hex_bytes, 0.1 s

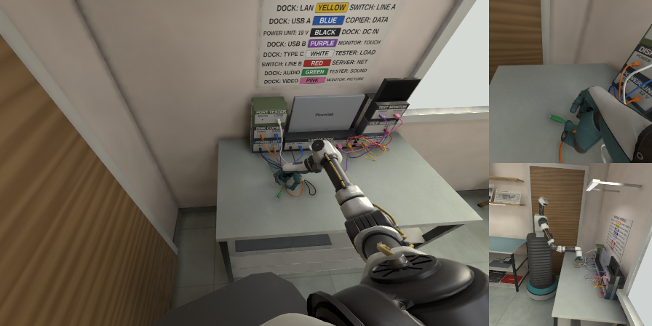R 164 665 474, -28 90 -34, -83 -5 55, 8, tips 18 30 106, 18 63 108, 6 44 74, -10 40 66, -22 39 60. Base. Head -21 47. Camera 1498, 0 74 68, 100 0 0

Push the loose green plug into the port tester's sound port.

80A80A81982F8447E3EA1800800800800800800800800800800800800800800800800800800800800
